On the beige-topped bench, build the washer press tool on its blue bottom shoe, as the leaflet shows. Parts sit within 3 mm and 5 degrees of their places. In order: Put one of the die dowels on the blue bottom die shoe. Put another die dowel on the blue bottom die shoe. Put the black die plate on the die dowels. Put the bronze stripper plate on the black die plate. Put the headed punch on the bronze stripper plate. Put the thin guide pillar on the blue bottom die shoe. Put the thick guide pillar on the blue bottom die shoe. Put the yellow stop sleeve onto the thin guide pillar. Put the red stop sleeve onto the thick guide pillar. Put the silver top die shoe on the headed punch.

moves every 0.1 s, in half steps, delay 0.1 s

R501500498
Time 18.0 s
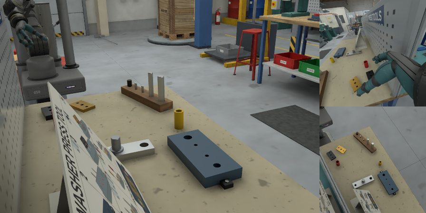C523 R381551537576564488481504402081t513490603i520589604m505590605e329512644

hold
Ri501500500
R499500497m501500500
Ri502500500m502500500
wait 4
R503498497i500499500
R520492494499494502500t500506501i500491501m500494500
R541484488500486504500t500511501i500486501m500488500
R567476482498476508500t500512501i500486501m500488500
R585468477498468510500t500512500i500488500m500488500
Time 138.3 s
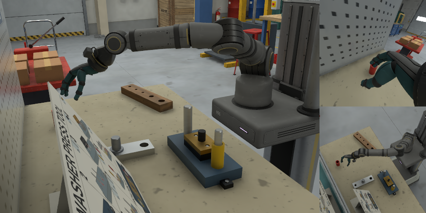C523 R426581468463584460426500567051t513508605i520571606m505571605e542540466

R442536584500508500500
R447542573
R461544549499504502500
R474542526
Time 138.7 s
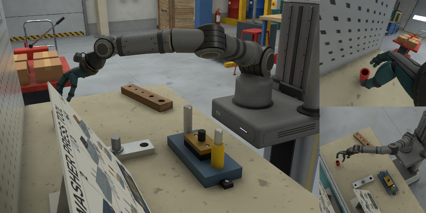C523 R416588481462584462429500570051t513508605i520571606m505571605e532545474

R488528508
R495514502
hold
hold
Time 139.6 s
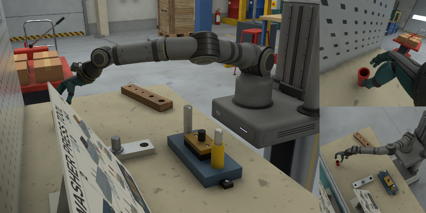C523 R413595481462584461429500570048t513509605i520570606m505569605e529551475

R488530487t500508499i500496499m500495499
R489524489t500501500i500499500m500499500
R493516495t500507499i500496500m500496499
Rt499498500i500500501m500501500
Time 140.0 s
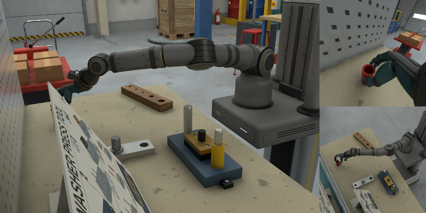C523 R411600479462584461429501570041t513513605i520568605m505567605e527555476

R498502499i500499500
Ri500501499
Rt500498500i500500499
Rt500503500i500497500m500498500
Rt500505500i500495500m500495500
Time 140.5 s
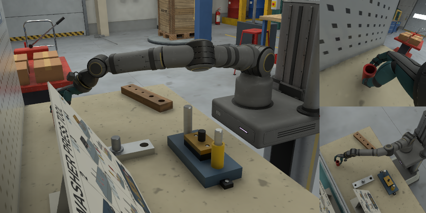C523 R411600479462584461429501570043t513512604i520567605m505567605e527555476

hold
Rt500505500i500495500m500496500
Rt500504500i500496500m500496500
Rt500499500i500499500m500496500
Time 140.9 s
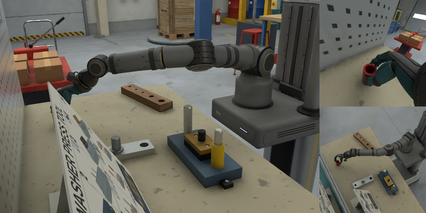C523 R411600479462584461429501570033t513516605i520561605m505561605e527555476

Rt500502500m500499500
Rt501509498i499496499m500498499
Rt501516496i499493499m500495498
Rt501517496i499492499m500493498
R501494503t501516496m500492498
R504476502i499491498
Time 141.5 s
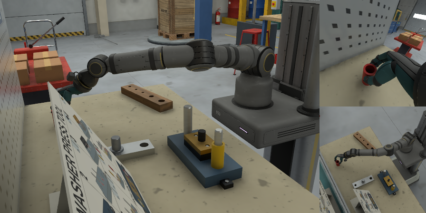C523 R411600479462584461429501570030t512518604i520561605m505561605e527555476

R512456496499502502500
R540442486499508502500
R571440475500514500500
R599448463500518500500
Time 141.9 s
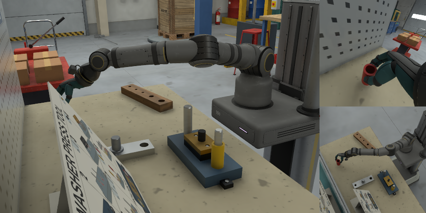C523 R417592477460584462432500573030t512518604i520560605m505561605e533549470

R614456458500520500500e610466415
R621464456500522500500
R623468457501522498500
R624468455501522498500
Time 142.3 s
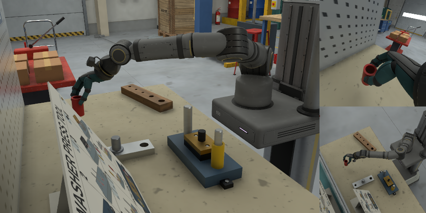C523 R437586470456583467441500581030t512518604i520560605m505561605e553544457

R622468454501522498500
R620466454500522500500
R620466454500522500500t503516497
R620466454501522498500
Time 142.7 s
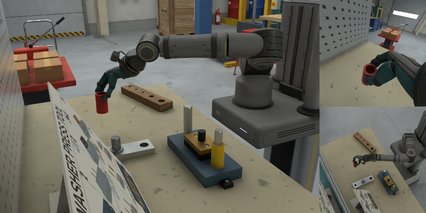C523 R458580462452583473452500588030t512518604i520560605m505561605e573545449

R620464454501522498500e604536484
R618462453501522498500
R618460453500520500500
R618460453503520499500
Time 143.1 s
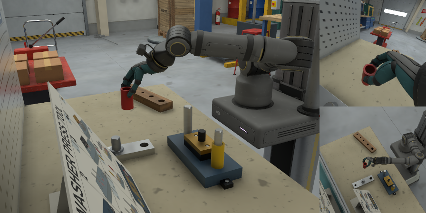C523 R478574454449583479463500593030t513518605i520560605m505560605e591551448

R618460453501520498500
R616458452501522498500
R616458452500520500500
R611462454500520500500
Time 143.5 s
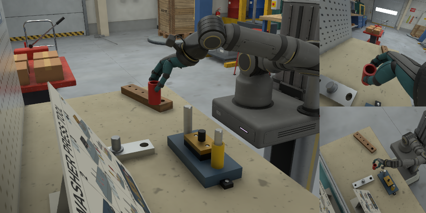C523 R499567446447584486474500597030t513518605i520560605m505560605e604555450

R606470457500518500500
R585488465501516498500
R562502475
R534508486501506498500
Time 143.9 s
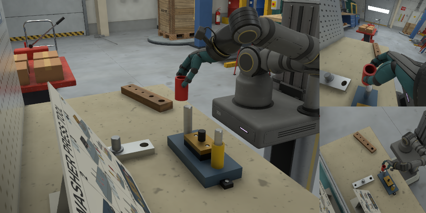C523 R515564439446583491483500599030t513518605i520560605m505560605e611557453

hold
hold
R497500501
hold
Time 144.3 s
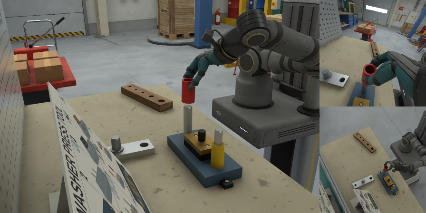C523 R517565438446584491485500599030t513518605i520560605m505560605e611558453

hold
hold
R497504501500500496500
R496510500500500494500
R494514500500500494500
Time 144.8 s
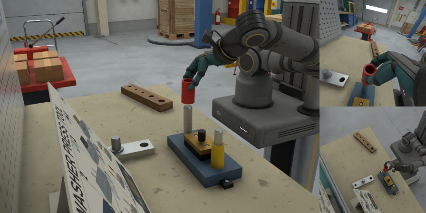C523 R517566438447585492485500599030t513518605i520560605m505560605e611557453

R496516500
R497516501
R498520504e503516499
R499528502
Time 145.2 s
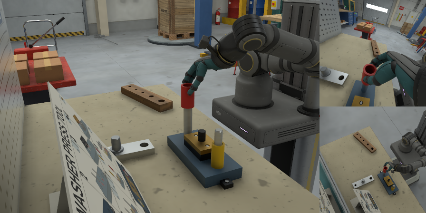C523 R516569438449585492485500599030t513518605i520560605m505560605e611558452

R499538502
R499552502
R499562502
R499568502
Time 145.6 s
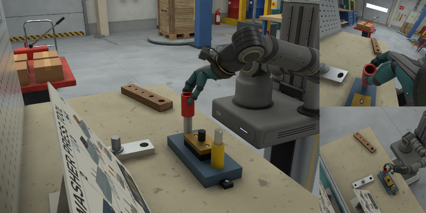C523 R516578438449585492485500599030t513518605i520560605m505560605e612563453

R497568501
R499560502
R499550502
R499536502
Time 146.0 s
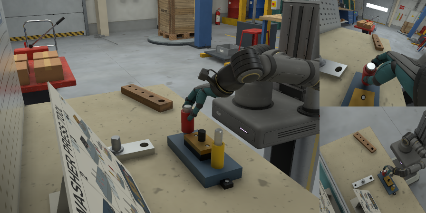C523 R516588438448585492485500599030t513518605i520560605m505560605e614566453

R497526501
hold
hold
hold
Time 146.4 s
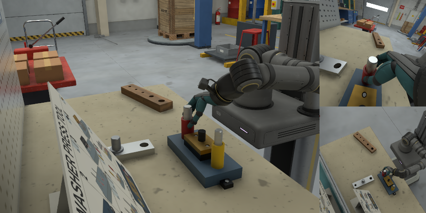C523 R516593438449585492485500599030t513518605i520560605m505560605e614569453

R499502502t501512497i499494499m500495498
Rt500504500i500498500m500498500
Rt500499500i500501500m500501500
R499498502t500499500i500501500m500501500
R506484502t500499500i500502500m500502500e504500502
R514468503t500498500i500502500m500503500e507496503
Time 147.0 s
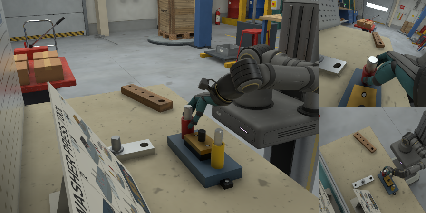C523 R517592438449585492485500599034t513516605i520562605m506562605e615569454

R517452505t500494500i500506500m500506500
R507446503t500489500i500511500m500511500
R470452501499498497500t500486500i500515500m500515500
R427464494500496496500t500488500
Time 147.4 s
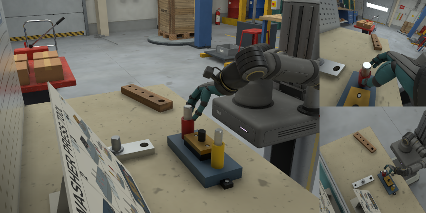C523 R518584439449585491484501599054t513506605i520573606m506573605e614566454

R394484490500492494500
R380502486502490494500
R377516485502488496500e398490469
R378526483500488496500e399500477
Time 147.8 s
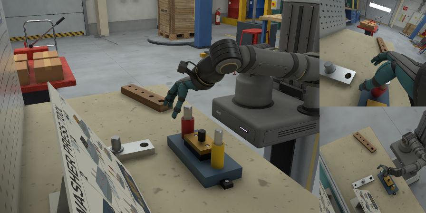C523 R499583436453587490480500598068t513499605i520579605m506579605e599561447

R379536479500486496500
R384544477500484496500
R395556477499484497500
R412564477499486497500
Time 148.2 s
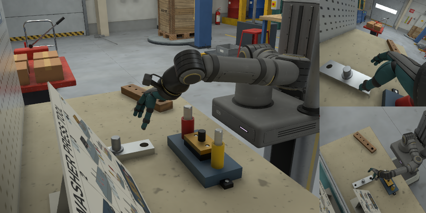C523 R482589432456589487473500596068t513499605i520579605m506580605e585561445

R438564483
R461556489500494500500
R483536495
hold
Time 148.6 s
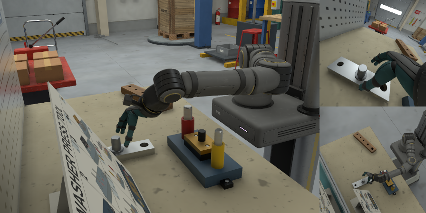C523 R471600429457589485468500595068t513499605i520579605m506580605e573565445

R497504501498498499500
hold
R499500502
R499502502t500501500i500498500m500498500
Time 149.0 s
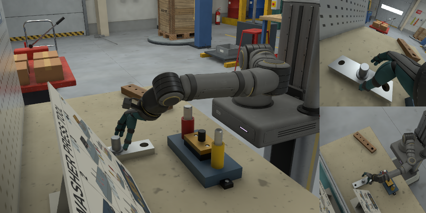C523 R471600429458589484467501594068t513499605i520579605m506580605e573565445

R494514500i500499500m500499500
R486528497t500506500i499497500m500496500
R483536495502500501500t500502500i500499500m500499500
R483536495t500504500i500497500m500497500
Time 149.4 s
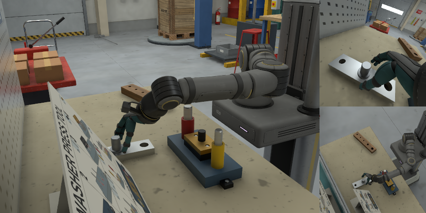C523 R469604429458589485467500594062t513503605i520577605m506577605e571566446

R484530496t500498499i500501500m500501500
R486526498i500501500
R489516500
Rt500499500
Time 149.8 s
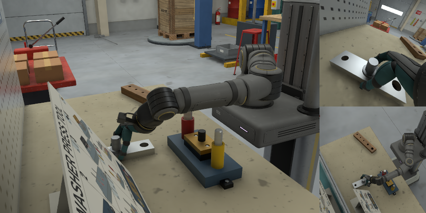C523 R467609428457589485467500594064t513501604i520577605m506577605e568569446

hold
hold
Rt500506500i500496500m500495500
hold
Ri500495500m500495500
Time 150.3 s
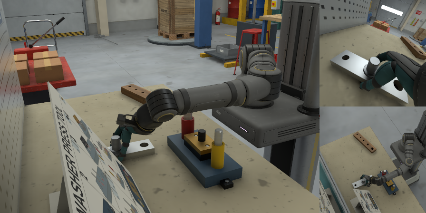C523 R467609428457589485467500594058t513505604i520575605m506575605e568569446

Rt500505500i500495500m499495500
Rt499500500i500495500m499495500
Ri500501500m499495500
Ri500501500m500495500
Rt500507500i500498500m500498500
Rt501519498i499491499m500493499
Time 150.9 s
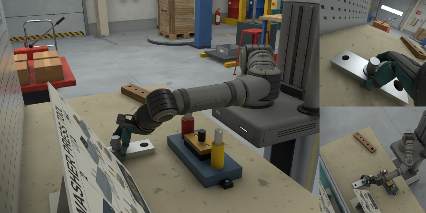C523 R467609428457589485467500594051t513507604i520571605m506571605e568569446

Rt502530496i499485499m499488498
R499488502t502531494i499485498m499485497e503500499
R499468502498498499500t502532493i499483498m499484497e506494500
R500440506497490501500e512474496
R502412512499478502500t504531493e532456496
R505402515499468502500e540444497
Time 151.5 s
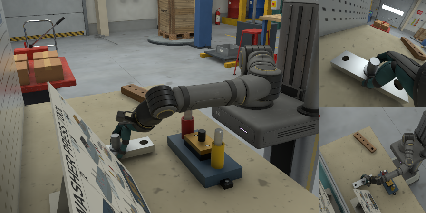C523 R466604428458589483464500593050t511508604i520570605m505571605e570566446

R507410516499460502500e544442498
R507428516500456500500
R507438514500454500500
R509446510500454500500
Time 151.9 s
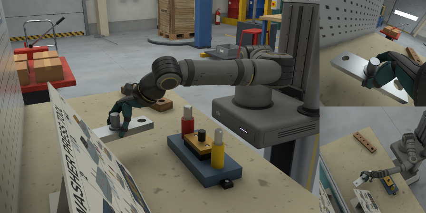C523 R468590430463589474443501582050t511508605i520570605m505571605e577556446

R510452506499454502500
R511456505499456502500
R512458503499456502500
R512460498500456500500
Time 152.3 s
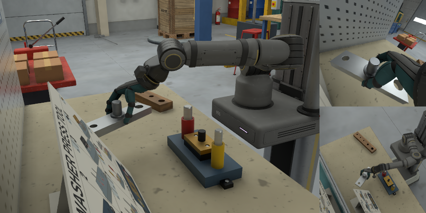C523 R469582430471589464422500563050t511508605i520570605m505571605e582544450

R513462494500454500500e508434533
R515462491500454500500t505531493m500484496
R515462489500454500500
R516464487500454500500
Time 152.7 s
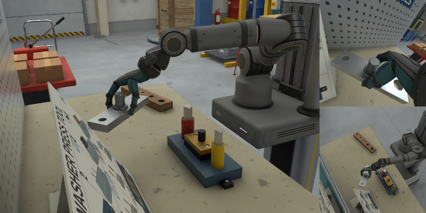C523 R472577428482589458408500539050t512508605i520570605m505571605e583532456

R516464483500454500500
R517466479500454500500
R519466475500456500500
R519468475497458501500
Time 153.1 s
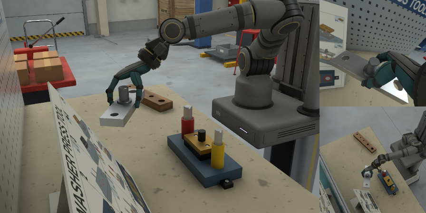C523 R476571424494589455401500513050t512508605i520570605m506571605e580523464

R519470475497462501500
R514476482497472501500
R508484490500484500500
hold
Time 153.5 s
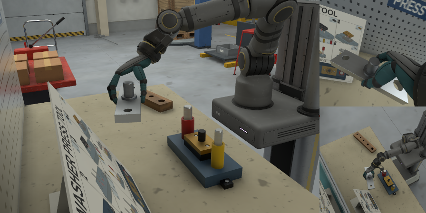C523 R479567420503589454400499492050t512508605i520570605m506571605e578518469

hold
hold
hold
hold
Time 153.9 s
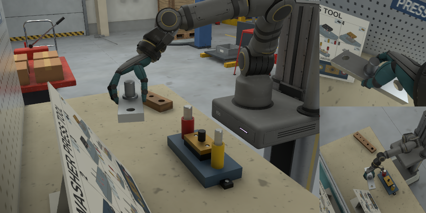C523 R479567420504589454400500490050t512508605i520570605m506571605e578518469

hold
R500494506
hold
hold
hold
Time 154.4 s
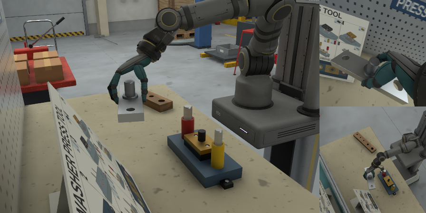C523 R479567420504589454400500490050t512508605i520570605m506571605e578518469

hold
B497501500
B486503500
B471507500
B457510500
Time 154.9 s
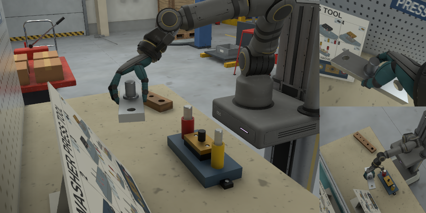C523 R482568420505589454400500490050t512508605i520570605m506571605e583518470

Rt505532493m499484496 B447512500
B442513500
B441514500
B445513501
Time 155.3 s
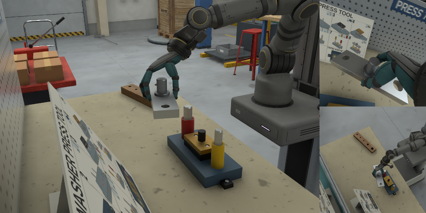C523 R505567424504589454400500490050t513508605i520570605m505570605e606518473

B454511501
R497496503 B467507500
B482504500
hold
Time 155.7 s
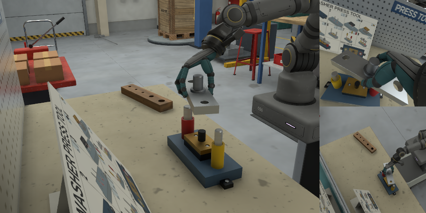C523 R523567427504589454400499490050t514508605i520570605m505570605e621518476

hold
hold
hold
hold
